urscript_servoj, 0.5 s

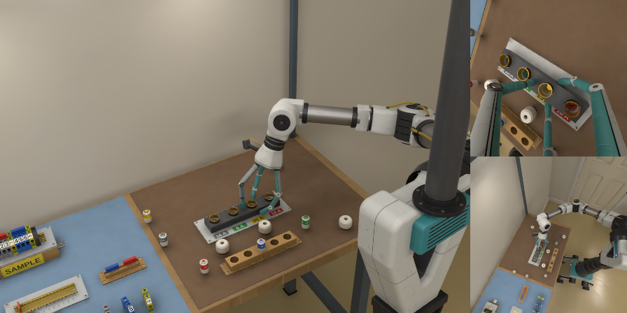R joints 70 34 -71 83 -97 76 -40, 586 -11 31, 4 36 -93, -10 -93 -36, 52, tips 0 -34 200, 28 14 201, -29 15 200. Torso joints 324. Base. Camera -413 663 1090, 69 -43 -59, -56 -83 -5
servoj([1.2165, 0.5894, -1.2461, 1.4525, -1.6875, 1.3250, -0.6923])
rq_move(179)
set_thumb([0.000, -0.034, 0.200])
set_index([0.028, 0.014, 0.201])
set_middle([-0.029, 0.015, 0.200])
set_torso([0.324])
set_base([0.000, 0.000, 0.0000])

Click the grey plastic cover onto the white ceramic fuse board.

servoj([1.2275, 0.5874, -1.2503, 1.4589, -1.6933, 1.3394, -0.6798])
rq_move(208)
set_thumb([0.000, -0.022, 0.198])
set_index([0.014, 0.008, 0.196])
set_middle([-0.017, 0.010, 0.197])
set_base([0.000, 0.000, -0.0002])
